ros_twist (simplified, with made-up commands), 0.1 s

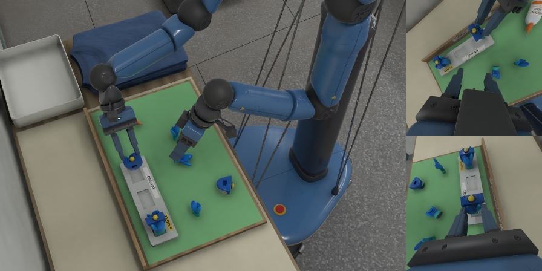R 601 84 97, -2 64 -77, 100 1 -2, 33. L 480 169 162, 47 -6 -88, -61 -74 -28, 50. Base. Camera 731 958 1403, -22 -53 -82, -92 39 -1

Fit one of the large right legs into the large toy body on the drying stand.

right_twist: {linear: {x: 0.003, y: -0.008, z: -0.011}, angular: {x: 0.00, y: 0.00, z: 0.00}}
right_gripper: {position: 0.000}
left_twist: {linear: {x: 0.000, y: 0.000, z: 0.000}, angular: {x: 0.00, y: 0.00, z: 0.00}}
left_gripper: {position: 0.050}
cmd_vel: {linear: {x: 0.000, y: 0.000}, angular: {z: 0.00}}
